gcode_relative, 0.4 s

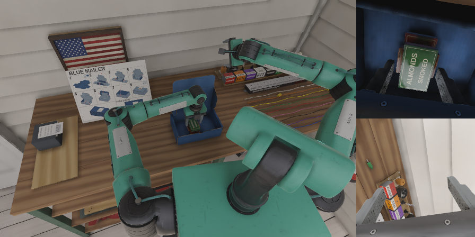R 751 -181 367, 83 10 -56, 55 9 83, 100. L 572 -5 66, 1 0 -100, 14 -99 0, 68. Base. Camera -65 179 893, 63 -10 -77, -13 -99 2

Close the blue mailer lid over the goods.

T2 G91 G1 X-40.7 Y12.5 Z39.8 A0.0 B0.1 C0.0 S76.2
